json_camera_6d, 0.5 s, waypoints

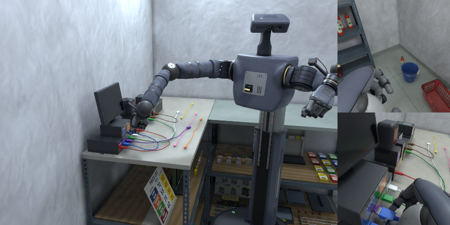R -190 97 1546, -47 80 38, 23 -31 92, 6, tips 17 31 125, 15 61 126, 7 44 65, -10 42 58, -21 41 52. L 490 12 1099, -45 77 46, 43 -26 86, 15, tips 17 -26 106, 17 -68 108, 7 -44 74, -10 -40 66, -21 -39 60. Base. Camera 636, 0 -96 -29
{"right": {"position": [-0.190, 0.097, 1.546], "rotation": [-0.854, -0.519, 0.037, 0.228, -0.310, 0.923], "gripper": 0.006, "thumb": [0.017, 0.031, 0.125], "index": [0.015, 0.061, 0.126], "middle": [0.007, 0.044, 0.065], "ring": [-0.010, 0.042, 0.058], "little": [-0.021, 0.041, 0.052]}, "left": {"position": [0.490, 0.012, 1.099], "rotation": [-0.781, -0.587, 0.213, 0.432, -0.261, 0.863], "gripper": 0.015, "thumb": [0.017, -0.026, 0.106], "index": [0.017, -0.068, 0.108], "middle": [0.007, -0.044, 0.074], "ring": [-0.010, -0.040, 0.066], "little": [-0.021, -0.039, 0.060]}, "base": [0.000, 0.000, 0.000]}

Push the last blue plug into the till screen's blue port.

{"right": {"position": [-0.198, 0.096, 1.548], "rotation": [-0.849, -0.520, 0.092, 0.280, -0.296, 0.914], "gripper": 0.000, "thumb": [0.018, 0.039, 0.123], "index": [0.016, 0.052, 0.124], "middle": [0.007, 0.045, 0.065], "ring": [-0.010, 0.043, 0.058], "little": [-0.021, 0.040, 0.053]}, "left": {"position": [0.490, 0.012, 1.100], "rotation": [-0.781, -0.587, 0.213, 0.432, -0.261, 0.863], "gripper": 0.015, "thumb": [0.017, -0.026, 0.106], "index": [0.017, -0.068, 0.108], "middle": [0.007, -0.044, 0.074], "ring": [-0.010, -0.040, 0.065], "little": [-0.021, -0.039, 0.060]}, "base": [0.000, 0.000, 0.000]}
